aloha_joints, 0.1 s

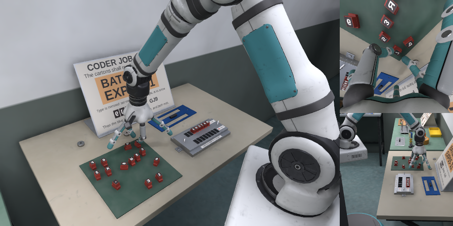R joints 18 33 109 0 38 23, 543 -156 46, 0 0 -100, 75 -66 1, 92, tips 0 -22 146, 112 -36 129, 13 18 149, -69 95 129, -112 -36 129. Torso joints 701. Camera 174 427 604, 33 -77 -55, -90 -43 6
[0.314, 0.569, 1.902, -0.001, 0.664, 0.405, 0.58, 0.000, -0.022, 0.146, 0.112, -0.036, 0.129, 0.013, 0.018, 0.149, -0.069, 0.095, 0.129, -0.112, -0.036, 0.129, 0.701]

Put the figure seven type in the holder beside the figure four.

[0.316, 0.593, 1.894, 0.003, 0.656, 0.410, 0.58, 0.000, -0.022, 0.146, 0.112, -0.036, 0.129, 0.013, 0.018, 0.149, -0.069, 0.095, 0.129, -0.112, -0.036, 0.129, 0.701]
